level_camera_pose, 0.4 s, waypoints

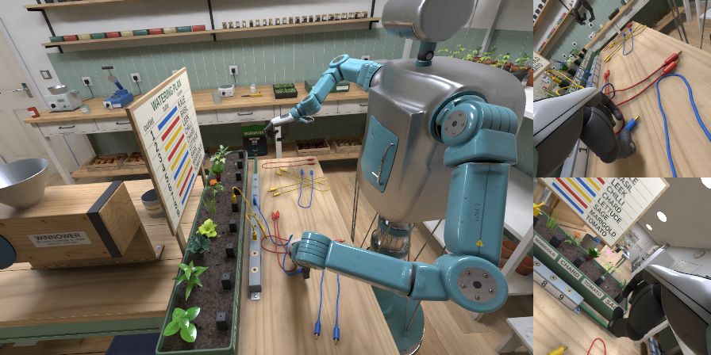R -2 476 1050, -36 93 -1, -93 -36 -3, 12, tips 17 28 106, 18 66 108, 6 44 74. L 57 635 485, 0 100 0, 30 0 -95, 10, tips 17 -29 106, 18 -65 108, 6 -43 74. Base. Camera 652, -4 54 84, 100 7 0
R500619512464593499407464497012t500500500i500500500m500500500 L514659371500600500530500405010t500500500i500500500m500500500 B500500500

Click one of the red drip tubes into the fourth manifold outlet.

Rt500499501 L514664371500600500529500404010
